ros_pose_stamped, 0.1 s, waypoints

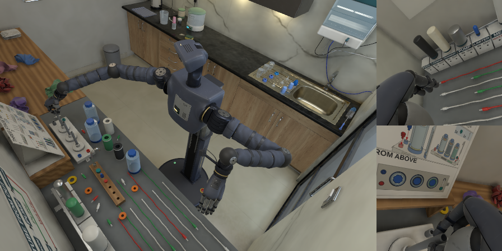R 615 -643 1039, 0 0 -100, 78 -63 0, 2, tips 16 34 124, 16 57 126, 7 45 63, -11 43 56, -22 42 51. L 360 430 1211, 0 0 -100, -94 -34 0, 96, tips 15 12 123, 21 -106 124, 4 -106 125, -13 -107 122, -28 -104 102. Base. Camera 743 583 2079, -52 -43 -74, -72 69 11
right_pose: {position: {x: 0.6151, y: -0.6434, z: 1.0392}, orientation: {x: 0.902, y: 0.432, z: -0.002, w: 0.001}}
right_gripper: {position: 0.0022}
right_thumb: {thumb_x: 0.0157, thumb_y: 0.0338, thumb_z: 0.1243}
right_index: {index_x: 0.0160, index_y: 0.0570, index_z: 0.1257}
right_middle: {middle_x: 0.0067, middle_y: 0.0450, middle_z: 0.0630}
right_ring: {ring_x: -0.0105, ring_y: 0.0426, ring_z: 0.0559}
right_little: {little_x: -0.0220, little_y: 0.0417, little_z: 0.0512}
left_pose: {position: {x: 0.3604, y: 0.4297, z: 1.2112}, orientation: {x: 0.818, y: -0.575, z: 0.001, w: 0.001}}
left_gripper: {position: 0.0960}
left_thumb: {thumb_x: 0.0151, thumb_y: 0.0120, thumb_z: 0.1231}
left_index: {index_x: 0.0211, index_y: -0.1057, index_z: 0.1242}
left_middle: {middle_x: 0.0040, middle_y: -0.1062, middle_z: 0.1253}
left_ring: {ring_x: -0.0125, ring_y: -0.1069, ring_z: 0.1216}
left_little: {little_x: -0.0281, little_y: -0.1044, little_z: 0.1022}
base: {forward: 0.0000, left: 0.0000, turn_left: 0.000}

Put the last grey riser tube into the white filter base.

right_pose: {position: {x: 0.6154, y: -0.6433, z: 1.0281}, orientation: {x: 0.901, y: 0.433, z: 0.001, w: 0.001}}
right_gripper: {position: 0.0000}
right_thumb: {thumb_x: 0.0171, thumb_y: 0.0457, thumb_z: 0.1208}
right_index: {index_x: 0.0180, index_y: 0.0449, index_z: 0.1215}
right_middle: {middle_x: 0.0066, middle_y: 0.0444, middle_z: 0.0632}
right_ring: {ring_x: -0.0108, ring_y: 0.0429, ring_z: 0.0555}
right_little: {little_x: -0.0213, little_y: 0.0408, little_z: 0.0520}
left_pose: {position: {x: 0.3600, y: 0.4294, z: 1.2107}, orientation: {x: 0.818, y: -0.576, z: 0.000, w: 0.001}}
base: {forward: 0.0001, left: 0.0000, turn_left: 0.000}
